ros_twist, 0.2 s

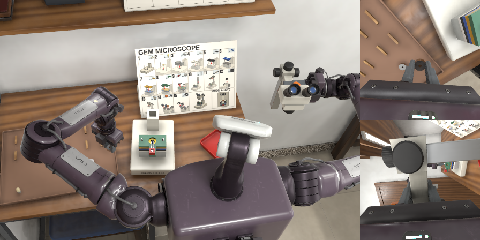R 483 -347 346, 15 99 0, 0 0 -100, 30. L 486 285 105, 0 0 -100, -70 -72 0, 23. Base. Camera -357 224 1404, 58 -14 -81, -17 -98 4

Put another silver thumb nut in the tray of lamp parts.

right_twist: {linear: {x: 0.000, y: 0.000, z: 0.000}, angular: {x: 0.00, y: 0.00, z: 0.00}}
right_gripper: {position: 0.000}
left_twist: {linear: {x: 0.004, y: 0.084, z: -0.166}, angular: {x: -0.01, y: 0.02, z: -0.67}}
left_gripper: {position: 0.000}
cmd_vel: {linear: {x: 0.000, y: 0.000}, angular: {z: 0.00}}
